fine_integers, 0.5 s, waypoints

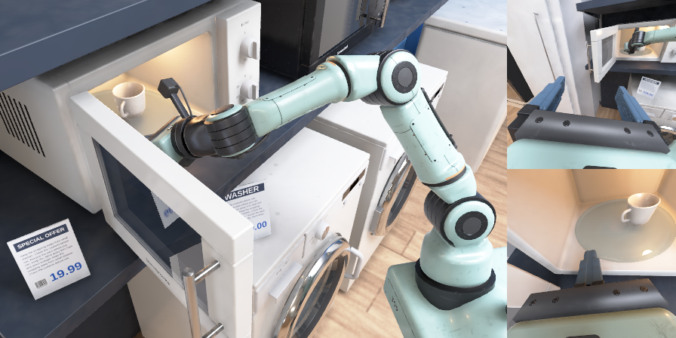R 589 -289 1197, 72 -52 -47, -58 -81 0, 0. L 186 226 1295, 89 -43 -13, -45 -85 -27, 94. Camera 480 364 1692, -12 -75 -65, -99 15 1
58944,-28919,119654,23329,-7492,13995,0,18586,22595,129538,21285,-8089,19984,9400

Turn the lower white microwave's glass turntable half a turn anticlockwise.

62406,-32950,118312,23244,-6945,14721,0,18572,22592,129542,21283,-8091,19983,9400
